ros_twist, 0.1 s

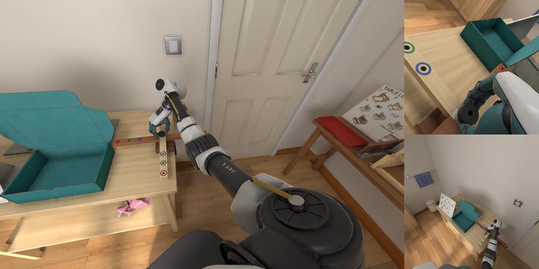R 603 -254 106, 0 0 -100, 15 99 0, 24, tips 14 26 124, 24 66 126, 6 65 125, -10 40 63, -21 40 57. Base. Head -40 42. Camera 85 -57 622, 53 -47 -70, -64 -77 4

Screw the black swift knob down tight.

twist: {linear: {x: -0.007, y: -0.005, z: 0.000}, angular: {x: -0.01, y: 0.00, z: -1.67}}
gripper: {position: 0.009}
thumb: {thumb_x: 0.007, thumb_y: 0.011, thumb_z: -0.011}
index: {index_x: 0.000, index_y: 0.000, index_z: 0.000}
middle: {middle_x: 0.000, middle_y: 0.000, middle_z: 0.000}
ring: {ring_x: 0.000, ring_y: 0.000, ring_z: 0.000}
little: {little_x: 0.000, little_y: 0.000, little_z: 0.000}
cmd_vel: {linear: {x: 0.000, y: 0.000}, angular: {z: 0.00}}
head: {pan: 0.00, tilt: 0.00}
